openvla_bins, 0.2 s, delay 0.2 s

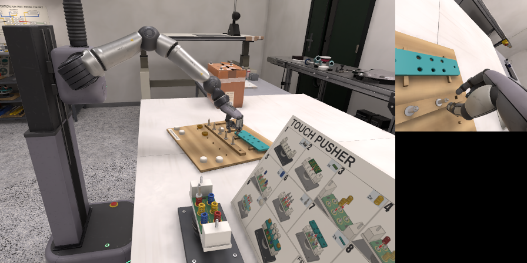R 144 -2 1014, -2 92 39, 87 20 -44, 11, tips 12 23 105, 13 56 106, 5 36 62, -8 34 55. Base. Camera 1220, 2 -92 -39

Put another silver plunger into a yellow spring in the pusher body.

129 142 134 130 128 128 34 128 128 128 128 128 128 128 128 128 128 128 128 128 128 128
